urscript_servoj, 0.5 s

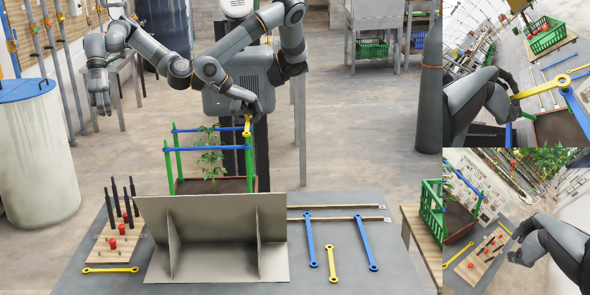R joints 55 139 -42 126 130 -54 4, 437 -409 405, -2 1 -100, 99 17 -2, 29, tips 17 24 123, 26 70 125, 6 70 124, -13 40 67. L joints 142 32 -115 99 138 -101 171, 466 54 346, 0 5 -100, 25 -97 -5, 2, tips 17 -32 107, 25 -56 109, 6 -45 63, -14 -42 57. Torso joints 545. Base. Camera 1913 137 910, -91 -11 -40, -9 99 -8
servoj([0.9569, 2.4248, -0.7286, 2.1926, 2.2644, -0.9338, 0.0625]) # right
rq_move(177) # right
set_thumb([0.017, 0.024, 0.123]) # right
set_index([0.026, 0.070, 0.125]) # right
set_middle([0.006, 0.070, 0.124]) # right
set_ring([-0.013, 0.040, 0.067]) # right
servoj([2.4698, 0.5611, -2.0107, 1.7364, 2.4160, -1.7692, 2.9891]) # left
rq_move(249) # left
set_thumb([0.017, -0.032, 0.107]) # left
set_index([0.025, -0.056, 0.109]) # left
set_middle([0.006, -0.045, 0.063]) # left
set_ring([-0.014, -0.042, 0.057]) # left
set_torso([0.545])
set_base([0.000, 0.000, 0.0000])

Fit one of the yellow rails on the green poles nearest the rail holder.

servoj([0.9574, 2.4247, -0.7272, 2.1921, 2.2648, -0.9354, 0.0631]) # right
rq_move(176) # right
set_thumb([0.017, 0.023, 0.123]) # right
set_index([0.025, 0.070, 0.125]) # right
set_ring([-0.013, 0.040, 0.066]) # right
servoj([2.4991, 0.5212, -2.0657, 1.7373, 2.4507, -1.7163, 2.9692]) # left
rq_move(255) # left
set_thumb([0.019, -0.045, 0.101]) # left
set_index([0.024, -0.043, 0.101]) # left
set_middle([0.006, -0.045, 0.064]) # left
set_ring([-0.013, -0.042, 0.057]) # left
set_base([0.000, 0.000, -0.0001])
